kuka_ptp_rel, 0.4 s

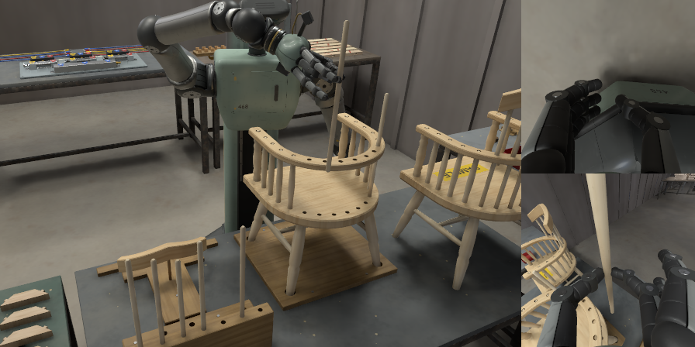R joints 131 19 -104 70 -26 28 -151, 691 103 1270, 46 80 -38, 87 -50 0, 7, tips 0 -14 145, 23 78 145, 0 11 146, -23 78 145. L joints -10 29 -118 49 25 -24 -74, -140 295 212, 0 -2 -100, 100 1 0, 20, tips 0 20 145, 23 -18 146, 0 -18 146, -23 -18 146. Torso joints 555. Base. Camera 1656 -192 1566, -87 12 -48, 12 99 3

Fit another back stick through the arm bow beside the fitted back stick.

R: PTP_REL {A1 -0.27, A2 -8.62, A3 2.77, A4 -4.44, A5 1.31, A6 1.56, A7 1.89}
R: GRIP(0.0)
L: GRIP(20.3)
